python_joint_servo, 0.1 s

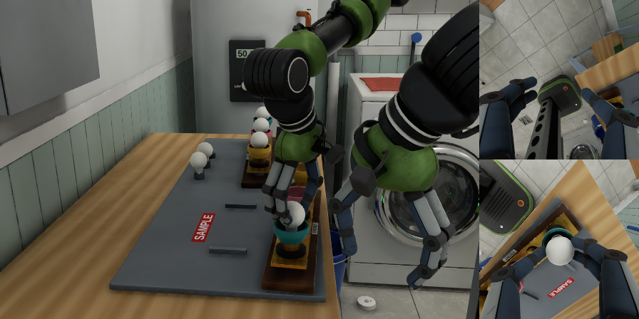R joints -57 43 31 3 -107 6, 381 247 130, 7 8 -99, 62 78 11, 36, tips 0 -27 145, 12 26 146, -12 26 146. L joints 66 -7 111 42 -108 91, 277 486 190, 0 0 -100, 81 -59 0, 67, tips 0 43 145, 12 -42 147, -12 -41 147. Torso joints 760. Base. Camera 373 971 470, 12 -94 -33, -99 -13 -1
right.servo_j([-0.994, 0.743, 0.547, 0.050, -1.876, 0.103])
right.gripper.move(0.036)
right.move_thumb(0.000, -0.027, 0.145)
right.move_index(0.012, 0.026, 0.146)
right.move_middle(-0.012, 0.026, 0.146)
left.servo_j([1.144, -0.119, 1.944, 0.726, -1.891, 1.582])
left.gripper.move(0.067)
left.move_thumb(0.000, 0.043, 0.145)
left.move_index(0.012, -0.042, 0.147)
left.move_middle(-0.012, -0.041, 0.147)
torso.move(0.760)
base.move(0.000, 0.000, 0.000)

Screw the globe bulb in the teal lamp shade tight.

right.servo_j([-0.951, 0.685, 0.652, 0.331, -1.823, 0.609])
right.gripper.move(0.021)
right.move_thumb(0.000, -0.019, 0.143)
right.move_index(0.012, 0.018, 0.145)
right.move_middle(-0.012, 0.020, 0.145)
left.servo_j([1.143, -0.120, 1.946, 0.725, -1.891, 1.583])
left.gripper.move(0.068)
left.move_middle(-0.012, -0.042, 0.147)
